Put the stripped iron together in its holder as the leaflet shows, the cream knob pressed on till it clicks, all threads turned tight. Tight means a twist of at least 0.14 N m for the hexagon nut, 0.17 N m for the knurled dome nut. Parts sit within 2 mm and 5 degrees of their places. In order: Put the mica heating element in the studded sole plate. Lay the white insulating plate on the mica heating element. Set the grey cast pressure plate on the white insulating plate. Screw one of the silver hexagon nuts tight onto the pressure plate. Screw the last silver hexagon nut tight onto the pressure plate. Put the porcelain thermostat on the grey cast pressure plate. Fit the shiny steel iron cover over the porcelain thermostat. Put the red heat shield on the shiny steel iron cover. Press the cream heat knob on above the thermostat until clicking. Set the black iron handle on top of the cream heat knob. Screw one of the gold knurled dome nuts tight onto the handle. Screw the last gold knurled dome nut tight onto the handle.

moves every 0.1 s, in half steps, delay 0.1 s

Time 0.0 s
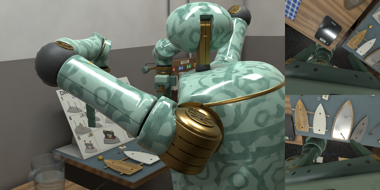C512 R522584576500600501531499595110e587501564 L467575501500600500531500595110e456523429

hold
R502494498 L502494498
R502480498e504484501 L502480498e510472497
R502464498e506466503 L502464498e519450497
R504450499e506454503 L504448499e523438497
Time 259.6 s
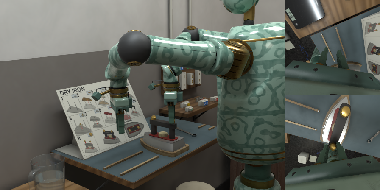C512 R529603588500600500508500600028e557520648 L479599548500600500475500597029e496519482

R500500500500382500500
R502500499500382500500
R502500499499382503500
R500500500499382503500
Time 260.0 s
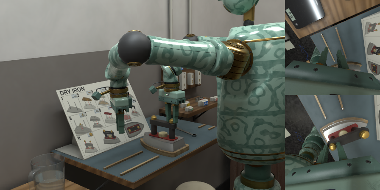C512 R529603588500600500430500572028e557529651 L479599548500600500475500597029e496520482

R500498500499382503500
R502500499500380500500
R502500499500380500500
R500500500499382503500e506544503
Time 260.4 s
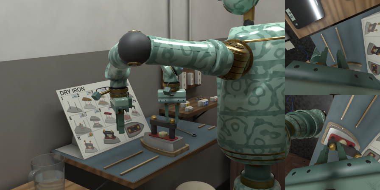C512 R529603588500600500400500494028e558536653 L479599548500600500475500597029e496520482

R501500502499382503500
R503500501499382503500
R502500499498382501500
R500498500498382501500
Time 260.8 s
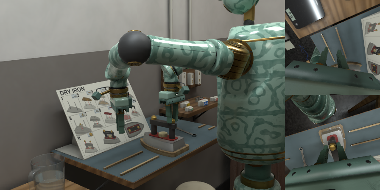C512 R529603588500600500439500421028e559545654 L479599548500600500475500597029e496519482

R500498500499380503500e506540494
R502500499499382503500
R502500499501394502500
R502500499500410500490
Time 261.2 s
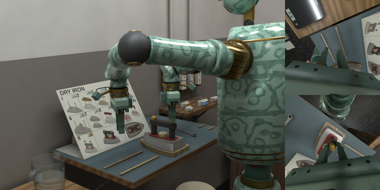C512 R529603588500600499519499402028e560552653 L479599548500600500475500597029e496520482

R502500499500442500500
hold
R500500500500528500494e501500502
R500500500500570500500
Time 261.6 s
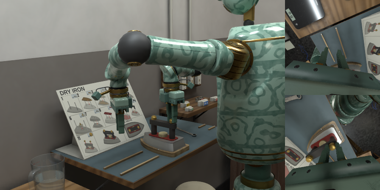C512 R529603588500600500550500413021e561555652 L479599548500600500475500597029e496519482

R500500500500600500500
R502500499502614499500
R502500499502620499500
R502500499501620497500e494468501
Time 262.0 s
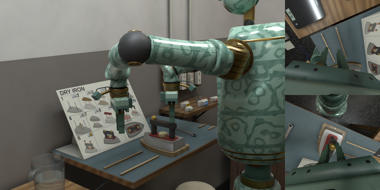C512 R529603588500600500479500402021e560550653 L479599548500600500475500597029e496519482

R502500499501620497500
R502500499501620497500
R502500499502620499500
R502500499502620499500
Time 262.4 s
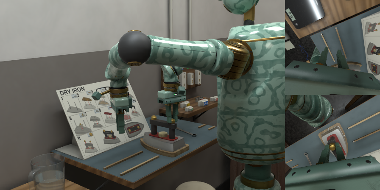C512 R529603588499600499412499453021e559543654 L479599548500600500475500597029e496519482

R502500499501620497500e494466494
R502500499501622497500
R502500499501622497500
R501500497501620497500
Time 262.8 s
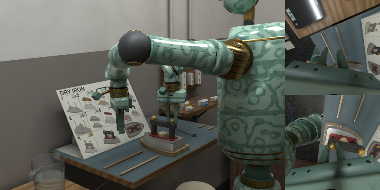C512 R529603588499600500407499538021e558534653 L479599548500600500475500597029e496519482

R501500497501620497500
R501500497499620498500e498468492
R499500498500620500500
R500500500502620499500
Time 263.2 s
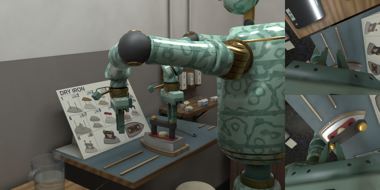C512 R529603588500600500469500595021e557526651 L479599548500600500475500597029e496519482

R502500499502620499500
R501500497502620499500
R499500498500610500500
R499500498500592500500
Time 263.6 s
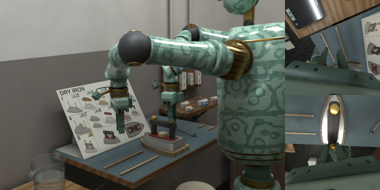C512 R529603588500600501552500586021e556517647 L479599548500600500475500597029e496520482

R500498500500554500500
R500498500500520500500
hold
hold
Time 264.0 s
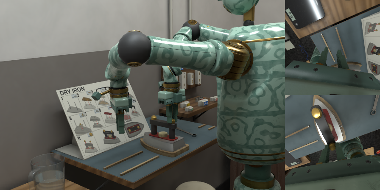C512 R529603588500600500577500564021e557513645 L479599548501600500475500597029e496520482

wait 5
R499496498500496500510
R499496498500488500508
R500498500500458500500
R503500501500428500500
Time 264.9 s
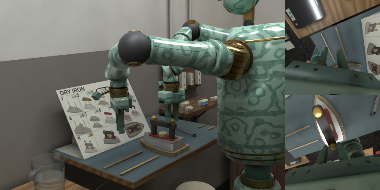C512 R528603588500600500574500567030e557513645 L479599548500600500475500597029e496520482

R503500501500402500500
R500500500498388501500
R500500500498382501500
R500500500499382503500
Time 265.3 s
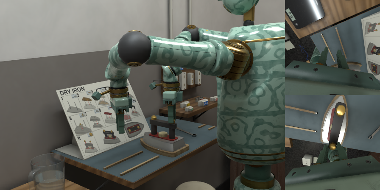C512 R529603588500600500519500598029e557520648 L479599548500600500475500597029e496520482

R503500501501382502500
R503500501501382502500e503546512
R500500500498382501500
R500500500498382501500
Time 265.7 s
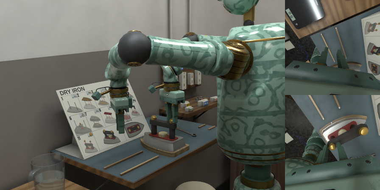C512 R529603588500600500438500579029e557529651 L479599548500600500475500597029e496519482

R502500499499382503500
R502498499499380503500
R500500500501380502500
R500500500501382502500
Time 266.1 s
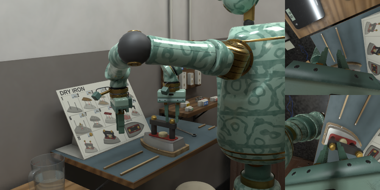C512 R529603588500600499400500505029e558537653 L479599548501600500475500597029e496519482

R502500499498382501500e505542501
R502500499498382501500
R501500502499382503500
R500498500499382503500
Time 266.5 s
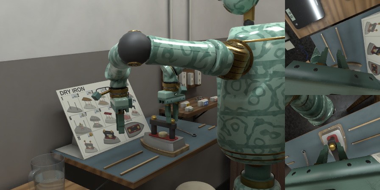C512 R529603588500600500431500428029e559545654 L479599548500600500475500597029e496520482

R502500499499382503500e507538496
R502500499498382501500
R502500499500392500500
R500498500501410502489
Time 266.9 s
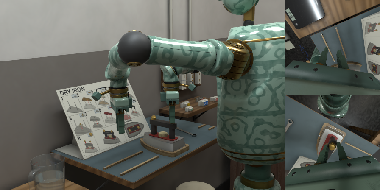C512 R529603588500600499509499400029e560552653 L479599548500600500475500597029e496520482

R500500500499442503500e504522495
R500500500498478501500
R500500500500528500494
R500500500502570499500
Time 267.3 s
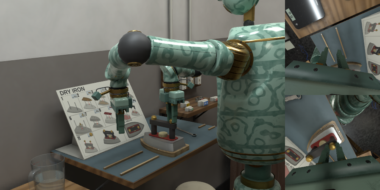C512 R529603588500600500551500414021e561556652 L479599548500600500475500597029e496520482

R500500500502600499500e494472506
R500500500502614499500
R500500500502620499500
R502500499502620499500
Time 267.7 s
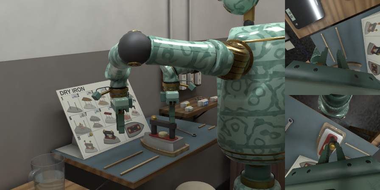C512 R529603588500600500490500401021e560551653 L479599548500600500475500597029e496520482

R502500499502620499500e494464501
R502500499501620497500
R502498499501620497500
R501498497501620497500
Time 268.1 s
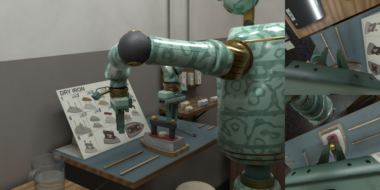C512 R529603588499600500417499444021e559543654 L479599548500600500475500597029e496520482

R499498498501620497500e494464494
R499498498501622497500
R499498498502622499500
R499498498502620499500
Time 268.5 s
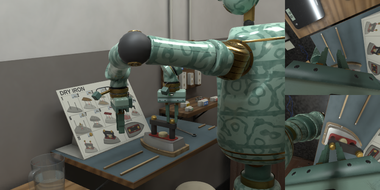C512 R529603588500600500404500527021e558535653 L479599548500600500475500597029e496520482

R499498498502620499500e497464490
R499498498500622500500
R499498498500622500500
R499498498500620500500
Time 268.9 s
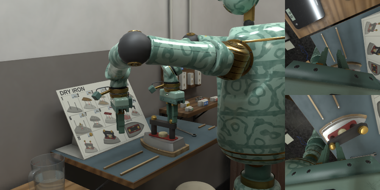C512 R529603588500600500459500591021e557526651 L479599548500600500475500597029e496520482

R499498498502620499500
R499498498502618499500
R499498498500608500500
R499498498500592500500
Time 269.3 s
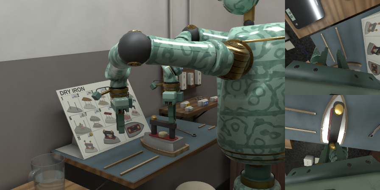C512 R529603588500600500543500590021e557517647 L479599548500600500475500597029e496520482

R499498498500556500500
hold
hold
hold
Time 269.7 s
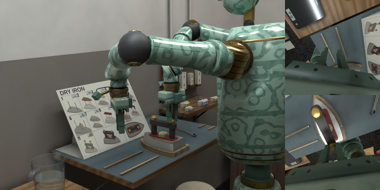C512 R529603588500600500577500564021e557513645 L479599548500600500475500597029e496520482

R500498500500500500510
R500498500500500500507
hold
hold
